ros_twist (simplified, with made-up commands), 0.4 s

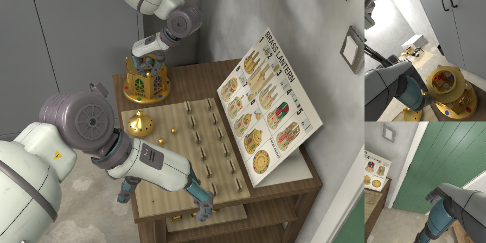R 492 -488 428, 0 -1 -100, 90 -44 0, 119, tips 21 -14 152, 30 130 154, 6 130 155. L 635 156 138, 0 -1 -100, 94 -35 0, 2, tips 28 -42 153, 24 -74 155, 9 -55 80. Base. Camera 383 -878 1109, 22 62 -75, 95 -32 2

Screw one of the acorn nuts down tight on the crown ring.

right_twist: {linear: {x: 0.000, y: 0.000, z: 0.000}, angular: {x: 0.00, y: 0.00, z: 0.00}}
right_gripper: {position: 0.119}
right_thumb: {thumb_x: 0.000, thumb_y: 0.000, thumb_z: 0.000}
right_index: {index_x: 0.000, index_y: 0.000, index_z: 0.000}
right_middle: {middle_x: 0.000, middle_y: 0.000, middle_z: 0.000}
left_twist: {linear: {x: 0.003, y: -0.001, z: 0.005}, angular: {x: 0.00, y: -0.01, z: 0.04}}
left_gripper: {position: 0.000}
left_thumb: {thumb_x: 0.014, thumb_y: 0.049, thumb_z: 0.016}
left_index: {index_x: -0.007, index_y: -0.043, index_z: 0.017}
left_middle: {middle_x: 0.000, middle_y: -0.002, middle_z: 0.000}
cmd_vel: {linear: {x: 0.000, y: 0.000}, angular: {z: 0.000}}
